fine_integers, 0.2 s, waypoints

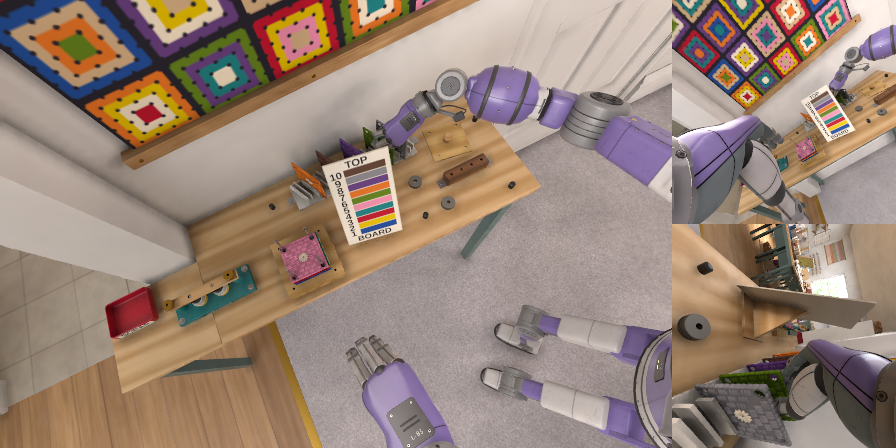R 677 -321 105, 65 -4 -76, 19 98 11, 12, tips 15 34 124, 24 61 126, 6 60 125, -10 40 66. L 441 198 406, 17 0 -98, -81 58 -14, 96, tips 15 12 123, 21 -106 124, 4 -106 125, -13 -107 122. Base. Camera 454 157 926, 27 -24 -93, -90 -40 -16
67742,-32104,10498,2798,24113,456,1159,1490,3380,12430,2375,6062,12586,601,6017,12507,-993,4033,6603,44067,19751,40623,-13749,26493,-1191,9600,1509,1202,12308,2108,-10566,12424,400,-10619,12530,-1252,-10691,12154,0,0,0

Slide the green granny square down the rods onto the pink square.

67729,-32115,10516,2796,24114,450,851,1491,3578,12430,2375,5662,12486,601,5817,12507,-993,4030,6590,44060,19750,40631,-13749,26493,-1193,9600,1509,1202,12308,2108,-10565,12424,400,-10619,12530,-1252,-10691,12154,4,18,-1
